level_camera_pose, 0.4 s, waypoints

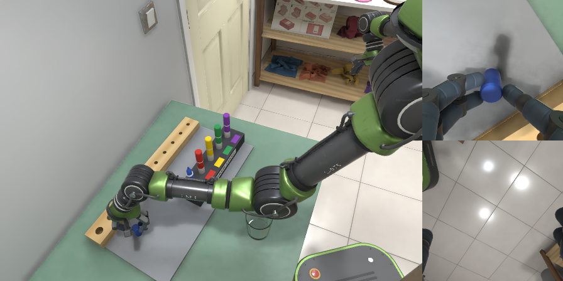R 564 853 1001, 0 100 0, -21 0 98, 126, tips 0 -75 146, 12 74 147, -12 74 147. L -305 883 413, 0 100 0, -97 0 -24, 18, tips 0 19 145, 12 -17 147, -12 -16 147. Base. Camera 935, -6 76 65, 100 8 0
R641713500500600500479500598126t500500500i500500500m500500500 L424721353500600500403500476018t500500500i500500500m500500500 B500500500

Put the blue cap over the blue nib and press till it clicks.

L426708355500600500403500476002t500494498i500505499m500506499
